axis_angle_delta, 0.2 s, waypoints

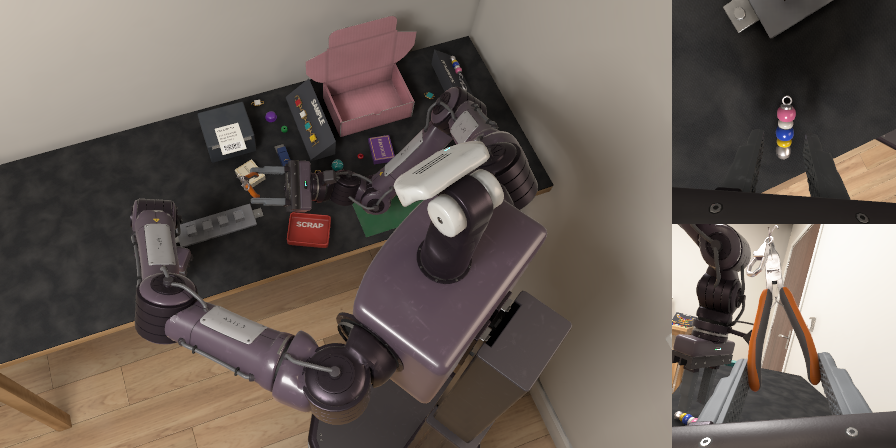R 531 -72 187, 65 70 29, 62 -71 34, 56. L 588 170 48, 0 -1 -100, -92 -40 0, 33. Base. Camera -59 425 1521, 26 -36 -90, -78 -62 2

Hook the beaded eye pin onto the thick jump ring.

right position: 0.0 0.0 0.0; rotation: 0.65 0.75 0.07 0.1; gripper: 4.7
left position: 0.0 -0.2 -2.2; rotation: 0.03 0.11 0.99 1.2
base: 0.0 0.0 0.0
